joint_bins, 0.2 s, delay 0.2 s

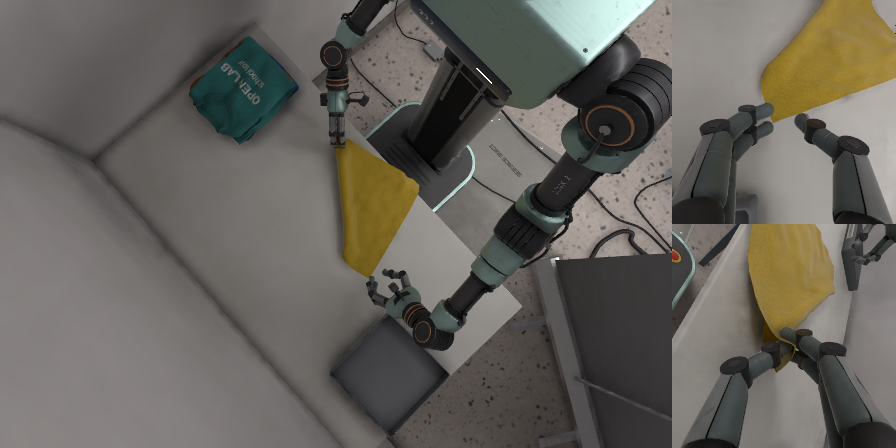R joints -34 5 86 80 -39 -97, 271 -142 50, 51 61 -60, 51 34 79, 0, tips 0 0 143, 12 4 148, -12 4 146. L joints 16 14 46 58 -80 -32, 443 207 68, -3 -67 -74, -99 10 -5, 22, tips 0 21 146, 12 -19 147, -12 -19 146. Torso joints 942. Base. Camera 524 115 1322, -7 -7 -99, -74 67 0

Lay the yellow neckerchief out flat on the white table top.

129 128 128 127 128 129 1 128 128 128 128 128 128 128 128 128 106 135 155 143 137 127 46 128 128 128 128 128 128 128 128 128 128 128 128 128
